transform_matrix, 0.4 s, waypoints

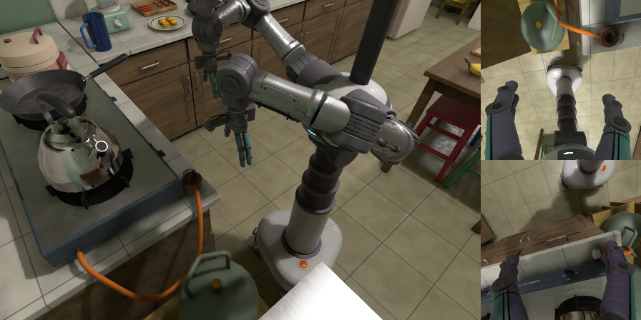R 307 -240 1039, 0 0 -100, 0 100 0, 83, tips 0 -50 96, 8 49 97, -8 49 97. L 373 64 1080, 1 0 -100, -2 -100 0, 83, tips 0 49 96, 8 -48 97, -8 -49 97. Camera 577 479 1527, -32 -61 -73, -89 45 1
right matrix: -1.000 0.000 -0.001 0.307 0.000 1.000 0.000 -0.240 0.001 0.000 -1.000 1.039; gripper: 0.083; thumb: 0.000 -0.050 0.096; index: 0.008 0.049 0.097; middle: -0.008 0.049 0.097
left matrix: 1.000 -0.019 0.010 0.373 -0.019 -1.000 -0.005 0.064 0.010 0.004 -1.000 1.080; gripper: 0.083; thumb: 0.000 0.049 0.096; index: 0.008 -0.048 0.097; middle: -0.008 -0.049 0.097

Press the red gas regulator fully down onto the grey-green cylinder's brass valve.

right matrix: -1.000 0.001 0.000 0.307 0.001 1.000 0.000 -0.245 0.000 0.000 -1.000 1.038
left matrix: 0.972 -0.212 0.103 0.387 -0.207 -0.977 -0.050 0.028 0.111 0.028 -0.993 1.031; gripper: 0.072; thumb: 0.000 0.042 0.096; index: 0.008 -0.040 0.097; middle: -0.008 -0.041 0.097
